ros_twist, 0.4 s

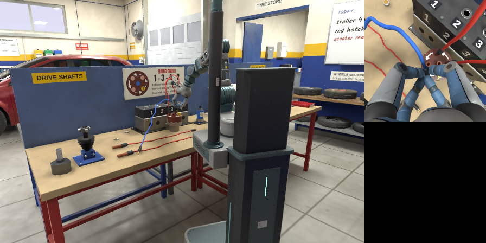R 585 160 195, 25 37 -89, 40 -88 -25, 1, tips 0 -14 153, 21 0 156, 0 7 150, -9 0 151. Base. Camera -920 536 500, 93 -25 -26, -27 -96 -1

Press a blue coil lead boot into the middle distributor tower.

twist: {linear: {x: 0.104, y: -0.007, z: -0.010}, angular: {x: 0.65, y: -0.13, z: -0.30}}
gripper: {position: 0.000}
thumb: {thumb_x: 0.000, thumb_y: 0.000, thumb_z: 0.000}
index: {index_x: 0.000, index_y: 0.000, index_z: 0.000}
middle: {middle_x: 0.000, middle_y: 0.000, middle_z: 0.000}
ring: {ring_x: 0.000, ring_y: 0.000, ring_z: 0.000}
cmd_vel: {linear: {x: 0.000, y: 0.000}, angular: {z: 0.000}}
